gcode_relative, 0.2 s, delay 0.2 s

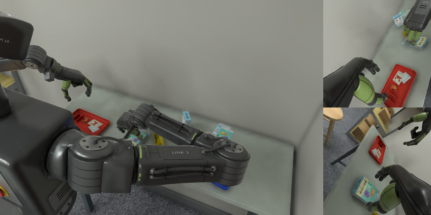R 378 -102 60, 34 -5 -94, 18 98 1, 68, tips 15 6 124, 24 88 125, 6 88 125, -10 40 67, -21 39 60. L 393 146 154, 1 1 -100, -82 57 0, 60, tips 15 -9 124, 24 -84 125, 6 -84 125, -10 -40 67, -21 -39 60. Base. Camera -195 -481 773, 70 31 -65, 42 -91 1

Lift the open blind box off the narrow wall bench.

T1 G91 G1 X0.0 Y0.0 Z0.0 A0.0 B0.0 C0.0 S68.0
T2 G91 G1 X0.0 Y0.0 Z0.0 A0.0 B0.0 C0.0 S60.4
